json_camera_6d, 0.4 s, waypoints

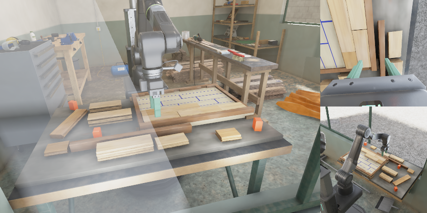R -17 9 731, 6 91 41, 22 39 -89, 65. Base. Camera 1226, -5 -90 -43
{"arm": {"position": [-0.017, 0.009, 0.731], "rotation": [0.973, -0.145, 0.177, 0.221, 0.391, -0.894], "gripper": 0.065}, "base": [0.000, 0.000, 0.000]}

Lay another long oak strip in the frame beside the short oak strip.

{"arm": {"position": [-0.115, 0.077, 0.631], "rotation": [0.972, -0.144, 0.188, 0.231, 0.410, -0.882], "gripper": 0.065}, "base": [0.000, 0.000, 0.000]}
